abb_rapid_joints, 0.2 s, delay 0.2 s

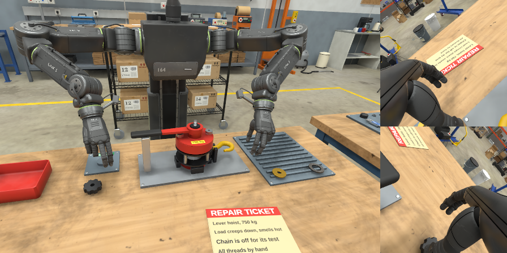R joints 106 69 -123 114 61 -41 45, 512 -281 113, -1 0 -100, 97 25 -1, 59, tips 12 3 105, 20 75 106, 5 75 105, -8 34 55, -18 33 50. L joints 106 51 -125 109 60 -36 69, 545 169 118, -4 -18 -98, -98 19 0, 60, tips 12 -3 105, 20 -75 106, 5 -76 106, -8 -34 55, -18 -33 50. Torso joints 704. Base. Camera 1068 -187 508, -84 24 -49, 25 97 4
T_ROB_R: MoveAbsJ [106.4,69.0,-123.4,114.4,61.3,-41.3,45.1], vmax, fine, tool0;
T_ROB_R: g_MoveTo 59.3;
T_ROB_R: Set_thumb [12.1,3.1,104.8];
T_ROB_R: Set_index [19.8,74.9,105.6];
T_ROB_R: Set_middle [5.2,75.1,105.3];
T_ROB_R: Set_ring [-8.0,33.7,55.3];
T_ROB_R: Set_little [-17.5,32.7,50.1];
T_ROB_L: MoveAbsJ [106.2,50.9,-124.9,109.5,60.4,-35.9,68.9], vmax, fine, tool0;
T_ROB_L: g_MoveTo 60.5;
T_ROB_L: Set_thumb [12.3,-2.6,104.5];
T_ROB_L: Set_index [19.8,-75.3,105.6];
T_ROB_L: Set_middle [4.9,-75.9,105.6];
T_ROB_L: Set_ring [-8.5,-33.9,55.3];
T_ROB_L: Set_little [-18.0,-32.9,49.9];
Set_torso [704.4];
Set_base [0.0,0.0,0.0];

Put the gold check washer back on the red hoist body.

T_ROB_R: MoveAbsJ [97.5,70.7,-122.2,103.5,68.0,-30.0,28.2], vmax, fine, tool0;
T_ROB_R: g_MoveTo 59.8;
T_ROB_R: Set_thumb [12.1,3.2,104.8];
T_ROB_R: Set_index [19.8,75.0,105.5];
T_ROB_R: Set_middle [5.1,75.2,105.4];
T_ROB_R: Set_little [-17.3,32.8,50.5];
T_ROB_L: MoveAbsJ [99.2,51.0,-124.5,97.6,53.4,-39.6,69.5], vmax, fine, tool0;
T_ROB_L: g_MoveTo 60.7;
T_ROB_L: Set_thumb [12.4,-2.6,104.5];
T_ROB_L: Set_middle [4.9,-76.1,105.6];
T_ROB_L: Set_ring [-8.5,-34.0,55.6];
T_ROB_L: Set_little [-17.4,-32.9,49.2];
Set_base [0.1,0.0,0.0];
